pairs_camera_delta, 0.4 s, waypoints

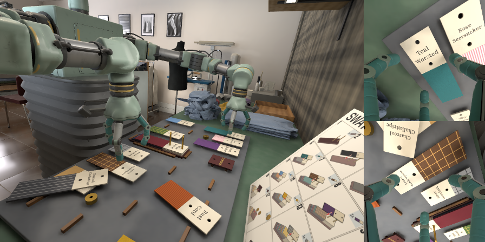R -164 70 493, -7 93 37, -4 -37 93, 92, tips 0 -55 147, 46 27 146, -46 27 146. L 237 31 794, -8 94 33, -44 27 -86, 92, tips 0 55 147, 47 -27 146, -47 -27 147. Base. Camera 330, 8 -94 -34

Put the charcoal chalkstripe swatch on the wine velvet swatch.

R: position x=-83 y=+45 z=-67 rotation rx=+2.9 ry=-15.3 rz=-6.6 grip=-1 index index_x=+0 index_y=+0 index_z=+0 | L: position x=+0 y=+0 z=+0 grip=+1 thumb thumb_x=+0 thumb_y=+1 thumb_z=+0 index index_x=+0 index_y=-1 index_z=+0 middle middle_x=+0 middle_y=-1 middle_z=+0 | base forward=+0 left=+0 turn_left=+0.0
